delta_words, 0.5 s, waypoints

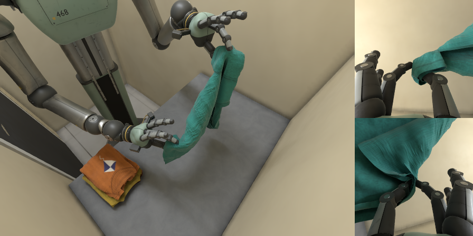R -21 475 238, 93 -21 -31, -20 -98 7, 0, tips 0 -10 146, 23 78 145, 0 7 148, -23 77 145. L 122 261 400, 48 0 -88, 0 100 0, 0, tips 0 8 146, 23 -78 145, 0 -9 149, -23 -78 145. Base. Camera 785, -1 82 57, 100 2 0

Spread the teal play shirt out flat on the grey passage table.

R left 18 up 13 near 8 tipaway 2 cw 3 tipleft 4t500519490i500500500m500472484r500501500 L right 0t500482491i500500500m500529484r500500500 B500500500
